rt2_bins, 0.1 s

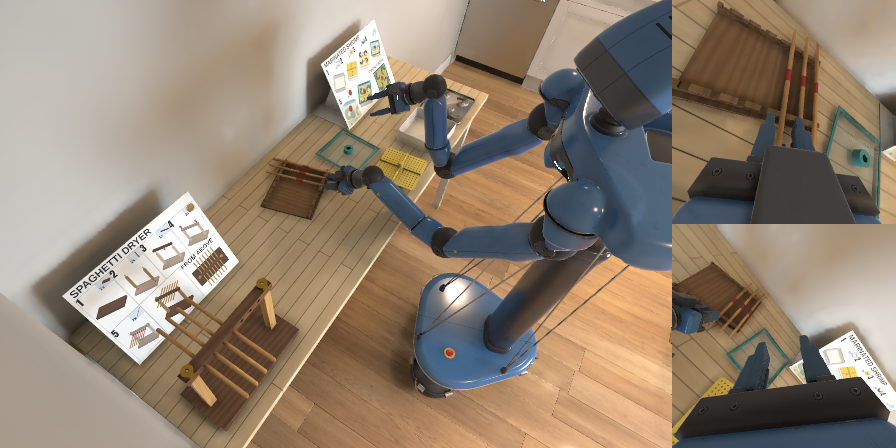R 611 -269 318, 81 -8 -57, 40 -63 66, 44. L 720 -114 62, 73 -25 -63, -3 -94 34, 26. Base. Camera 468 904 1234, 12 -58 -81, -97 -25 4

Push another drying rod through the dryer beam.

0 128 128 128 128 128 128 136 128 127 124 127 128 128 186 128 128 128
